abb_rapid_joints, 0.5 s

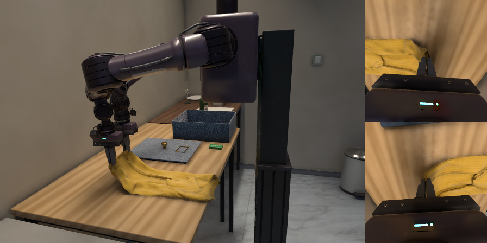R joints 85 14 -110 76 -69 3 66, 498 -53 895, -5 1 -100, -100 7 5, 3. L joints 79 21 -101 78 -74 -4 53, 494 85 896, -6 -1 -100, 100 -7 -6, 3. Torso joints 821. Base. Camera -33 984 1333, 24 -93 -27, -97 -24 -4
T_ROB_R: MoveAbsJ [84.6,14.3,-109.9,75.8,-68.7,2.8,66.3], vmax, fine, tool0;
T_ROB_R: g_MoveTo 3.5;
T_ROB_L: MoveAbsJ [79.4,21.1,-101.2,78.3,-74.4,-3.8,53.3], vmax, fine, tool0;
T_ROB_L: g_MoveTo 3.3;
Set_torso [821.2];
Set_base [0.0,0.0,0.0];

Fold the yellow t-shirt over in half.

T_ROB_R: MoveAbsJ [88.1,18.4,-109.0,87.0,-69.3,0.6,72.9], vmax, fine, tool0;
T_ROB_R: g_MoveTo 0.7;
T_ROB_L: MoveAbsJ [84.0,25.3,-103.4,90.1,-73.5,-4.5,60.7], vmax, fine, tool0;
T_ROB_L: g_MoveTo 0.6;
